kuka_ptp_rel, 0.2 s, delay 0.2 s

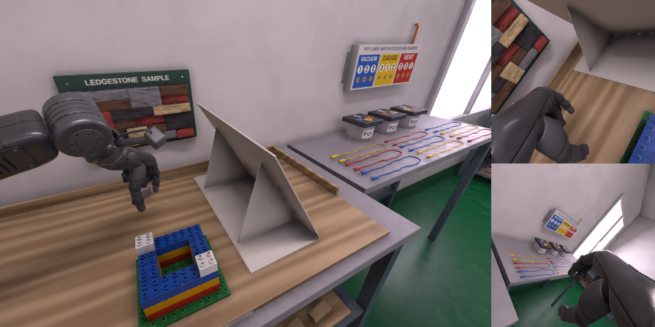R joints 148 70 -84 117 66 -97 55, 451 -371 361, 49 -18 -85, 80 -30 52, 50, tips 15 15 124, 24 80 126, 6 80 125, -10 40 66, -21 39 60. L joints 126 53 -100 102 82 -75 51, 559 242 129, -5 -1 -100, -100 0 5, 37, tips 15 -11 124, 15 -83 125, 6 -44 75, -9 -40 66, -21 -39 60. Torso joints 179. Base. Camera 175 3 427, 88 4 -48, 4 -100 -1

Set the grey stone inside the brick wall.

R: PTP_REL {A1 0.08, A2 0.00, A3 0.06, A4 0.01, A5 0.05, A6 -0.08, A7 -0.02}
R: GRIP(50.3)
L: PTP_REL {A1 -0.75, A2 -3.41, A3 -1.56, A4 -6.57, A5 -2.92, A6 -3.14, A7 7.81}
L: GRIP(37.3)
